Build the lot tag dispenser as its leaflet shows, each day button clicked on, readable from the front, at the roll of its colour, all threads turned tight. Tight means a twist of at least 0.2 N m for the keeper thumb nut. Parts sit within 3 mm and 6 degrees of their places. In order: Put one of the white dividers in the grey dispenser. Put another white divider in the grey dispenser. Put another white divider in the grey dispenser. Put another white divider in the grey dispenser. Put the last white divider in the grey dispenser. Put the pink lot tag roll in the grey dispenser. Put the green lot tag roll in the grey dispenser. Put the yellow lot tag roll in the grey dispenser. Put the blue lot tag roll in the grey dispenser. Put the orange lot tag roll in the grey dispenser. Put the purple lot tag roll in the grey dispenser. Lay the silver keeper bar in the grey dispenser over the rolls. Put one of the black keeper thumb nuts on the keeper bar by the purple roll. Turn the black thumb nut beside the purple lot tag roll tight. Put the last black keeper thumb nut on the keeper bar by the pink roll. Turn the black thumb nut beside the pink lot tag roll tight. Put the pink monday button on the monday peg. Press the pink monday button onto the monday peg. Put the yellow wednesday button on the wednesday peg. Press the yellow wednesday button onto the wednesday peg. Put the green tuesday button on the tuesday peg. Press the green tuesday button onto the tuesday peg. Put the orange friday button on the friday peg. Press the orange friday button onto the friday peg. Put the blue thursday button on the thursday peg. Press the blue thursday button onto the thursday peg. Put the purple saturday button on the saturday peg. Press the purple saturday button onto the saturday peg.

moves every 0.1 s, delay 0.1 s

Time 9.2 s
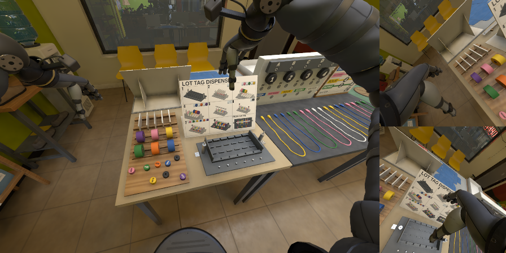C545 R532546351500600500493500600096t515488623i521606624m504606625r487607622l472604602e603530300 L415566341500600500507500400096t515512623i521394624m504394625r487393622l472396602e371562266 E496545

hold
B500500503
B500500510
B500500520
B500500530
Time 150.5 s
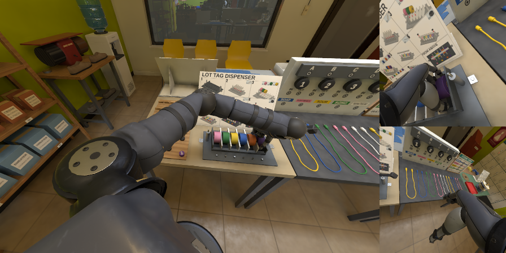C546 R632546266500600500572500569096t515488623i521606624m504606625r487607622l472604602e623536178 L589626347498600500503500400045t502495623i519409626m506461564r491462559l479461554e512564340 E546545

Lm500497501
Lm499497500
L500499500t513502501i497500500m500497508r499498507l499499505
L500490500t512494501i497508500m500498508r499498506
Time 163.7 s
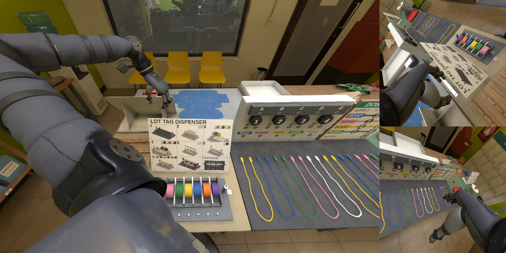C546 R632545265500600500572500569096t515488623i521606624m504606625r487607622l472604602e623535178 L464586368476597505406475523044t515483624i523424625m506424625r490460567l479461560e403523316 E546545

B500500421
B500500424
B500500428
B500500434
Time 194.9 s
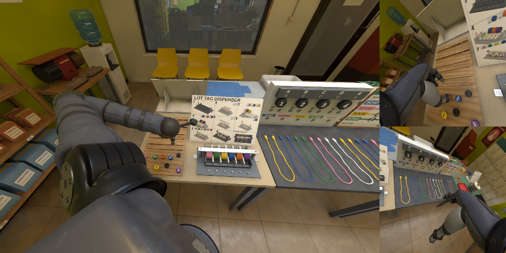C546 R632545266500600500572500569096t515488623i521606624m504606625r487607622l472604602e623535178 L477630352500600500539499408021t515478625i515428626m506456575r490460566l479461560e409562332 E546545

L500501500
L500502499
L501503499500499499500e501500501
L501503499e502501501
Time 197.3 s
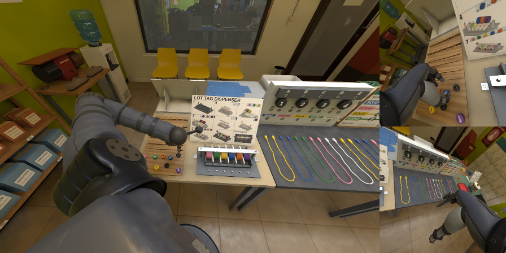C546 R632545266500600500572500569096t515488623i521606624m504606625r487607622l472604602e623535178 L485642349503600496540495409021t515478625i515428626m506456575r490460566l479461560e418567338 E546545

L501502502501501501500e505495505
L501502502501501501500e505497504
L500501503e503497502
L499500502501500501500e504496503
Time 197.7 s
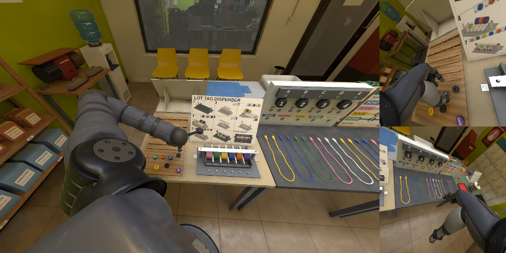C546 R632545266500600500572500569096t515488623i521606624m504606625r487607622l472604602e623535178 L485643349502600497539497408021t515478625i515428626m506456575r490460566l479461560e420565340 E546545

L499500503502500501500e504497503
L500500503e504498502
L499500502501500501500e502497502
L499500502e503497502
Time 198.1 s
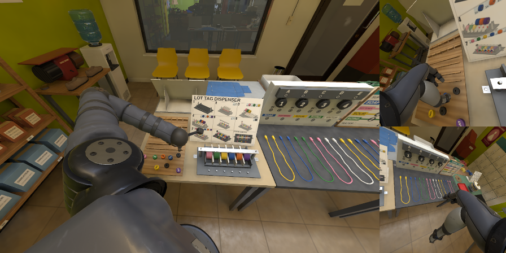C546 R632545266500600500572500569096t515488623i521606624m504606625r487607622l472604602e623535178 L485643351501600499539499408021t515478625i515428626m506456575r490460566l479461560e421564341 E546545

Le501496502
L499500501
hold
L500500500500500501500
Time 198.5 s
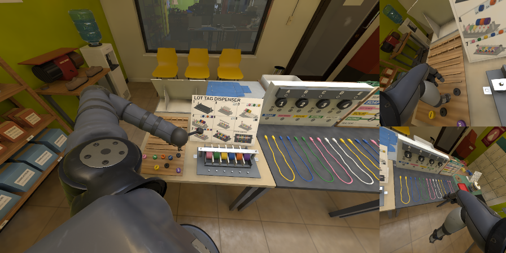C546 R632545266500600500572500569096t515488623i521606624m504606625r487607622l472604602e623535178 L485643351501600500539499408021t515478625i515428626m506456575r490460566l479461560e422562342 E546545

hold
hold
hold
hold
L500511500500499500500
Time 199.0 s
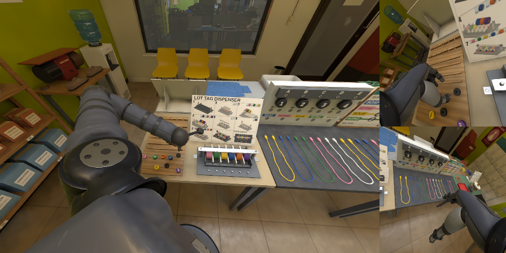C546 R632545266500600500572500569096t515488623i521606624m504606625r487607622l472604602e623535178 L485643351500600500539500408021t515478625i515428626m506456575r490460566l479461560e422563342 E546545

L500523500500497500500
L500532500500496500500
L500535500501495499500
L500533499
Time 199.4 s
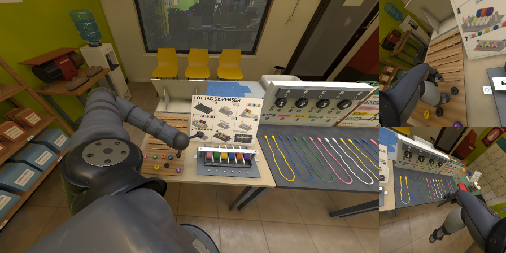C546 R632545266500600500572500569096t515488623i521606624m504606625r487607622l472604602e623535178 L485651352500600500542500409021t515478625i515428626m506456575r490460566l479461560e426566344 E546545

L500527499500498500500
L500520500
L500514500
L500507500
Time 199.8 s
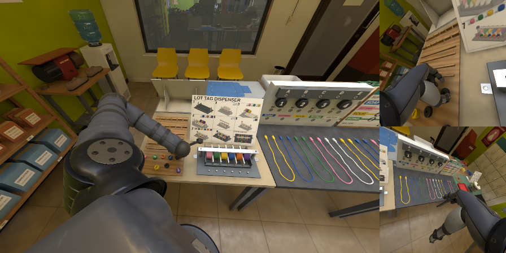C546 R632545266500600500572500569096t515488623i521606624m504606625r487607622l472604602e623535178 L485664351500600500545500411021t515478625i515428626m506456575r490460566l479461560e431572345 E546545

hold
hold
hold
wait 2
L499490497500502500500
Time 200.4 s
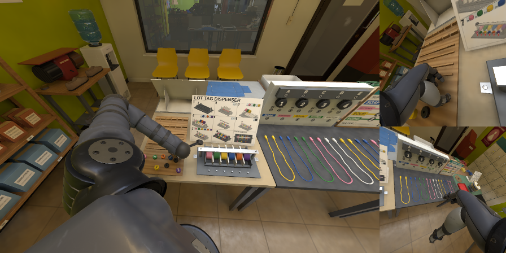C546 R632545266500600500572500569096t515488623i521606624m504606625r487607622l472604602e623535178 L485665351500600500545500411021t515478625i515428626m506456575r490460566l479461560e432573345 E546545

L497481493500505500500
L495484488500509500500
L494493483500512500500
L493504483500512500500
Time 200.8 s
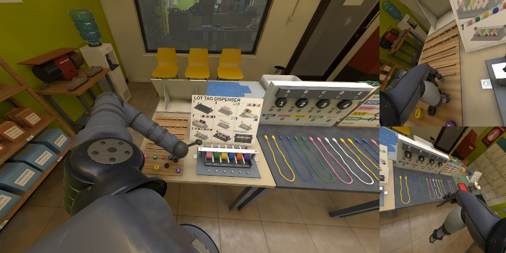C546 R632545266500600500572500569096t515488623i521606624m504606625r487607622l472604602e623535178 L484660349500600500539500408021t515478625i515428626m506456575r490460566l479461560e428570344 E546545

L494512487500510500500
L497514493500506500500
L499513497e505504502
L500508500e505501503
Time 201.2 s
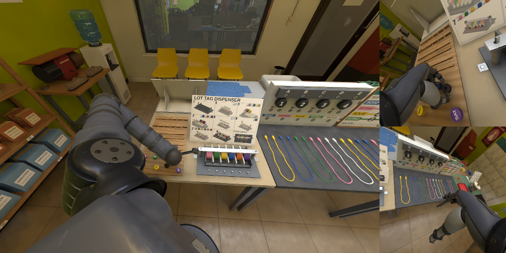C546 R632545266500600500572500569096t515488623i521606624m504606625r487607622l472604602e623535178 L481664343500600500525500403021t515478625i515428626m506456575r490460566l479461560e426571343 E546545

hold
hold
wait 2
Lt500491500i500509500
Lt500497499i500504499
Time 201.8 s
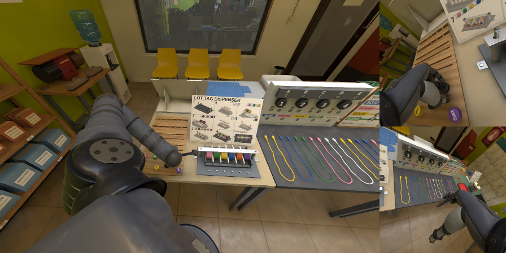C546 R632545266500600500572500569096t515488623i521606624m504606625r487607622l472604602e623535178 L481666343500600500525500403021t515478625i515428626m506456575r490460566l479461560e428571344 E546545

L500501499t501492498i501509498m500500498r500500498l500499498
Lt501489498i502512497m500500497r500500497l501500497
L500500500500501500500m500500497
L500500500m500500497r500500497l501500497
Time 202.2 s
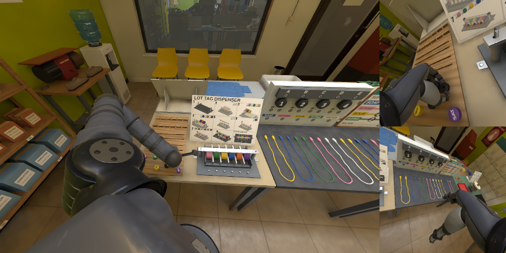C546 R632545266500600500572500569096t515488623i521606624m504606625r487607622l472604602e623535178 L481666343500600500525500403012t515472624i516434625m506456573r490460564l479461558e428571344 E546545

L500493500m500500497r500500497
L500479500m500500497l500500497
L501464500m500500497r500499497l500500498
L503453501
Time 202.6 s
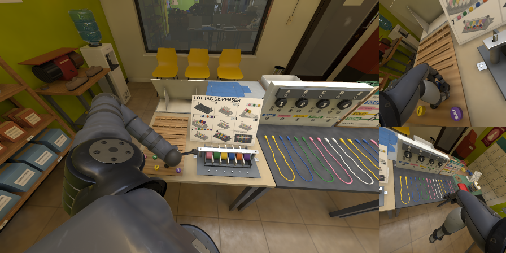C546 R632545266500600500572500569096t515488623i521606624m504606625r487607622l472604602e623535178 L481662343500600500524500403011t515471624i516434625m506456569r490460561l479461555e426569343 E546545

L513453500500499500500m500500497r500499497l500499498
L529462501500498500500
L543475502500497500500m500500497r500499498
L552488502500497500500e553512524
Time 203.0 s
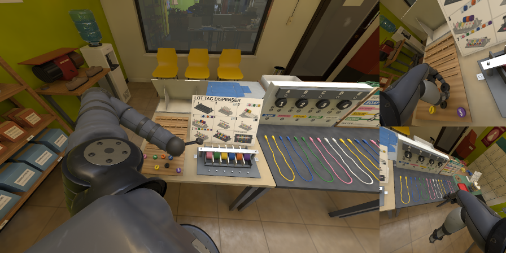C546 R632545266500600500572500569096t515488623i521606624m504606625r487607622l472604602e624535179 L488643343500600501526500403011t515471624i516434625m506456566r490459558l478460552e424565343 E546545

L556496502500497500500m500499498r500499499l500499499
L556498502500497500500
L555498501500497500500
L555498501500497500500m500499499r500499499l500499499
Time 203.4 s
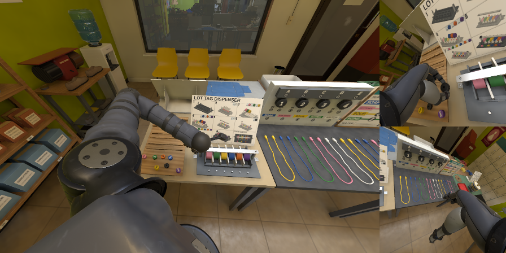C546 R632545266500600500572500569096t515488623i521606624m504606625r487607622l472604602e623535178 L510640344500600500530500405012t515471624i516434625m506455564r490458557l478459551e447570351 E546545

L555498502500497500500e556507502
L555498502500498500500e553504499
L555498502500498500500e552504495
L555498501500497499500e550503492
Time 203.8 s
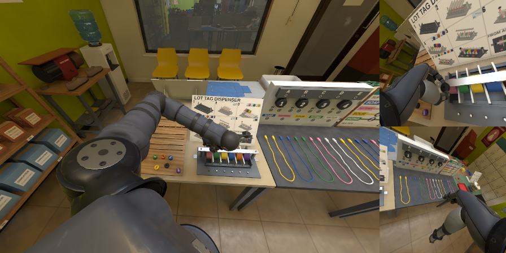C546 R632545266500600500572500569096t515488623i521606624m504606625r487607622l472604602e623535178 L534639345500600500534500406012t515471624i516434625m506454563r490457556l478458551e471574352 E546545

L554498501500497499500
L555497502501497499500
L555498502501497500500
L555498502500497500500
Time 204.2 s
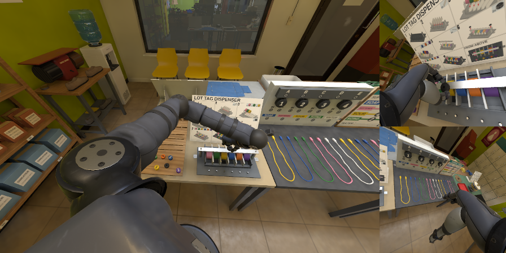C546 R632545266500600500572500569096t515488623i521606624m504606625r487607622l472604602e623535178 L558638345500600500538500408012t515471624i516434625m506454563r490457556l478458551e493576347 E546545

L554498502500497499500
L553499502501498499500
L547502502501498499500e542496469
L539506501501498499500
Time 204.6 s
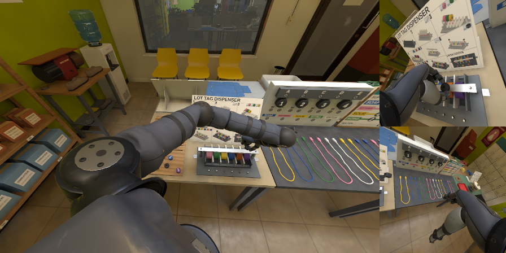C546 R632545266500600500572500569096t515488623i521606624m504606625r487607622l472604602e623535178 L581638346499600500542500409012t515471624i516434625m506454563r490457556l478458551e514576336 E546545

L527510502
L514515501
L505512502
L501506501
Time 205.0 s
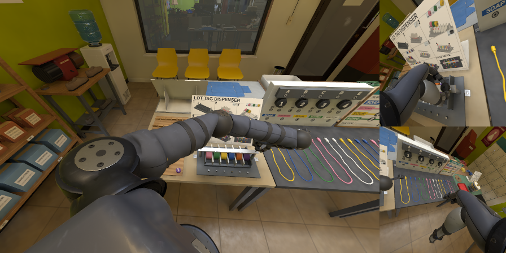C546 R632545266500600500572500569096t515488623i521606624m504606625r487607622l472604602e623535178 L593642346500600500544500410012t515471624i516434625m506454563r490457556l478458551e525576325 E546545

hold
hold
hold
Lt501491497i500509498l501500502
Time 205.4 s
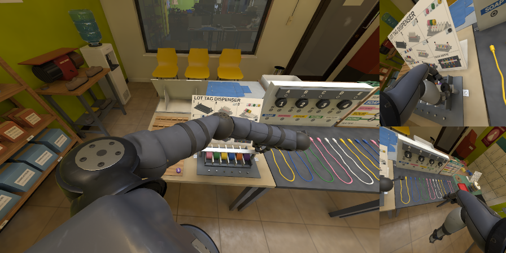C546 R632545266500600500572500569096t515488623i521606624m504606625r487607622l472604602e623535178 L594643346500600500544500410012t515471624i516434625m506454563r490457556l478458551e526577324 E546545

hold
hold
Ll501501501
hold
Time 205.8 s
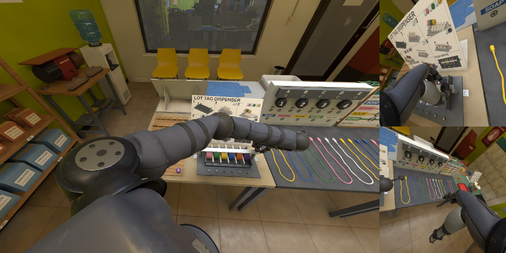C546 R632545266500600500572500569096t515488623i521606624m504606625r487607622l472604602e623535178 L594643346500600501544500410012t515471624i515434625m506454563r490457556l479459552e526577324 E546545

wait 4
L499501500500499500500
L499503501
L500505501
L500505500
L500504500
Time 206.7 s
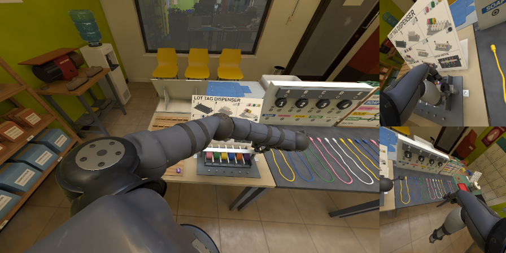C546 R632545266500600500572500569096t515488623i521606624m504606625r487607622l472604602e623535178 L594645347500600500545500411012t515471624i515434625m506454563r490457556l479459552e526578323 E546545

L500504500
L500504500
hold
hold
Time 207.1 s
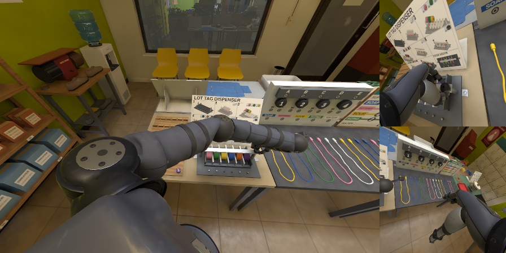C546 R632545266500600500572500569096t515488623i521606624m504606625r487607622l472604602e623535178 L594646347500600501545500411012t515471624i515434625m506454563r490457556l479459552e527579323 E546545

hold
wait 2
L500501501500522500500
L500501501500544500500e466493538
L499501501499554500500
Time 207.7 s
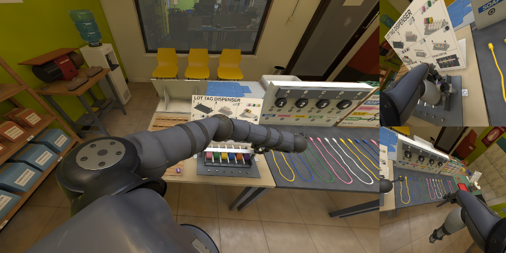C546 R632545266500600500572500569096t515488623i521606624m504606625r487607622l472604602e623535179 L594646347500600501534501406012t515471624i515434625m506454563r490457556l479459552e524579326 E546545

L499501500499553500500
L499501500500535500500e473492522
L500501500500514500500
hold
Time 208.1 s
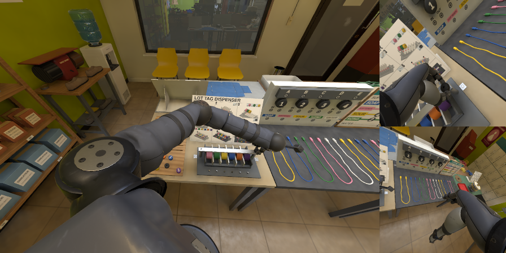C546 R632545266500600500572500569096t515488623i521606624m504606625r487607622l472604602e624535178 L594646346500600500468501405012t517472624i515435625m506455562r490457556l479459553e510575339 E546545

hold
Lt500493498i501507498l500501500
Lt500497499i500503499
Lt500501500i500499500l500499500
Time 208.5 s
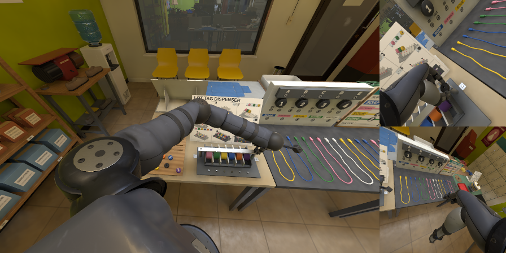C546 R632545266500600500572500569096t515488623i521606624m504606625r487607622l472604602e623535178 L594646347500600500465500406012t516472624i515435625m506455562r490457556l479459552e509574340 E546545

L500501500500501500500t500502500i500498500l500499500
Lt500503500i500497500
hold
L499499500t500501500i500498500m500500501r500500501
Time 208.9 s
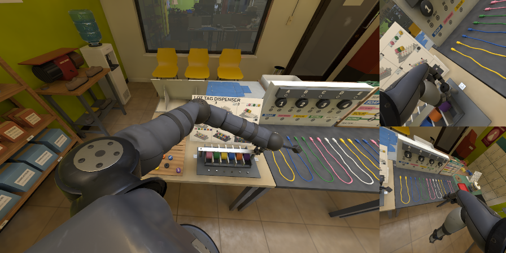C546 R632545266500600500572500569096t515488623i521606624m504606625r487607622l472604602e623535178 L594647347500600500465500406017t516474624i515432625m506455562r490457556l478459552e508574340 E546545

L491499503t500501500m500501505r500503503l500500502
L483498505t499501500m500502507r500502506l501502505
L483499497500499500500i500499500m500502507r500501504
L490499486m500501506r500500503l500500503
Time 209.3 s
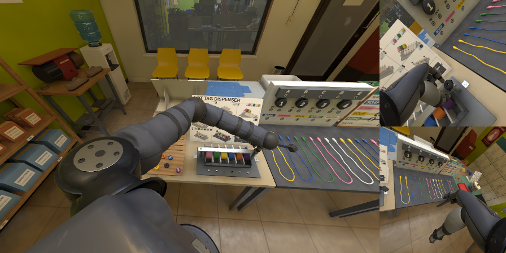C546 R632545266500600500572500569096t515488623i521606624m504606625r487607622l472604602e623535178 L589646348500600500465500406018t516476624i515430625m506456568r490460560l478460556e505574342 E546545

L502500486500498500500m500500505r500500502l500500502
L511500494m500500502
L517500497500499500500m500499502r500500502l501501502
L520500494499499500500t500501501i501503500r500500502
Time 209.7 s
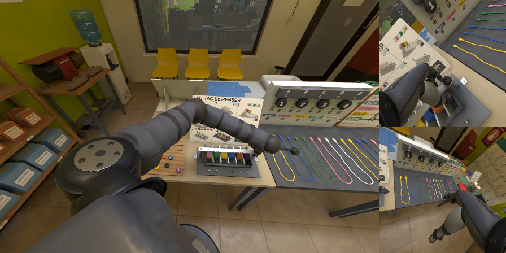C546 R632545266500600500572500569096t515488623i521606624m504606625r487607622l472604602e623535178 L590646344500600501468501405020t515476624i514426625m506457573r490460563l478461558e506575342 E546545

L519500489499499500500i502506500r500500502e519499488
L515500488i502509500r500500502
L511500498500499500500i502510499
L509500513i501508499
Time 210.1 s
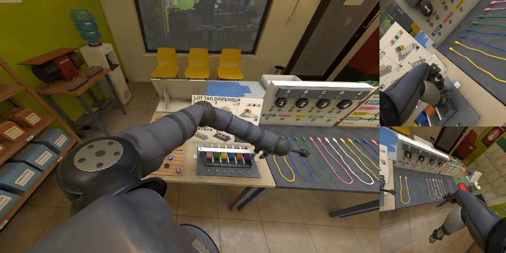C546 R632545266500600500572500569096t515488623i521606624m504606625r487607622l472604602e623535178 L596646341500600500469500405020t515477625i515429626m506456574r490460565l479461559e512575337 E546545

L507499523500498499500i500500499
L504500525i499498500
L498500515500499500500
L490500504500498500500i499498501
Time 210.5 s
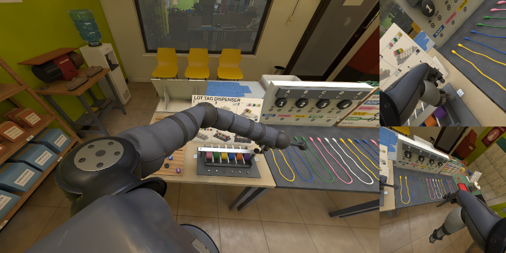C546 R632545266500600500572500569096t515488623i521606624m504606625r487607622l472604602e623535178 L599646349500600500471500404019t516477625i515431625m506456574r490460566l479461559e514575335 E546545

L484499501
L480500504501498500500t496500499i500499500
L481500509t492499499
L483500511500498500500t490495499e488496509
